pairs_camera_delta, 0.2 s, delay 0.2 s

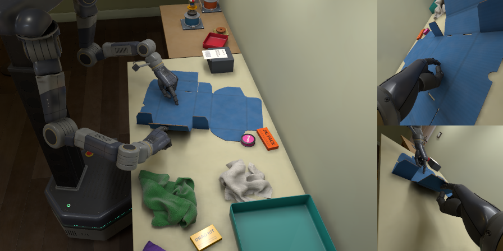R -102 79 1338, 23 39 89, 47 -85 25, 0, tips 32 78 94, 31 118 117, 5 40 64, -10 38 59, -22 38 54. L -94 -129 1624, 5 76 65, -77 -38 50, 0, tips 33 -78 95, 29 -113 120, 6 -40 64, -10 -38 59, -22 -37 54. Base. Camera 1034, 0 -72 -69

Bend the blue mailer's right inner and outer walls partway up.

R: position x=+7 y=-56 z=+44 rotation rx=-12.5 ry=-5.5 rz=+5.7 grip=+1 thumb thumb_x=+0 thumb_y=+0 thumb_z=+0 index index_x=-1 index_y=-2 index_z=+1 middle middle_x=+0 middle_y=+0 middle_z=+0 ring ring_x=+0 ring_y=+0 ring_z=+0 little little_x=+0 little_y=+0 little_z=+0 | L: position x=-3 y=+8 z=+11 rotation rx=+2.7 ry=-1.9 rz=+2.1 thumb thumb_x=+0 thumb_y=-1 thumb_z=+1 index index_x=-3 index_y=+15 index_z=+4 middle middle_x=+0 middle_y=+0 middle_z=+0 ring ring_x=+0 ring_y=+0 ring_z=+0 little little_x=+0 little_y=-1 little_z=+0 | base forward=+0 left=+0 turn_left=+0.0
